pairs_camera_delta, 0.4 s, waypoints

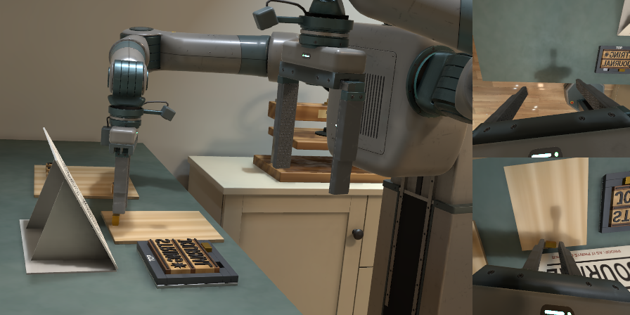R -237 96 1507, -9 98 20, 6 21 -98, 37. L 97 18 978, -9 97 20, -46 -22 86, 128. Base. Camera 467, 9 -98 -20

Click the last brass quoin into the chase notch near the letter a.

R: position x=-2 y=+13 z=+3 rotation rx=+0.0 ry=-0.2 rz=+0.0 | L: position x=+0 y=+0 z=+0 | base forward=+0 left=+0 turn_left=+0.0
